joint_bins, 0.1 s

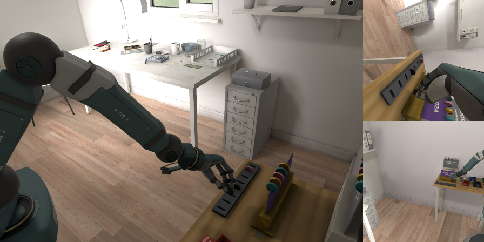R joints 23 28 116 -16 -53, 598 -246 88, 18 -59 -78, 96 28 0, 1, tips 16 40 124, 21 56 125, 4 55 126. Torso joints 522. Base. Camera 193 -616 659, 48 70 -52, 80 -59 -5

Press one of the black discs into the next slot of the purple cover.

127 130 114 140 129 0 128 128 128 128 128 128 128 128 128 128 128 128 128
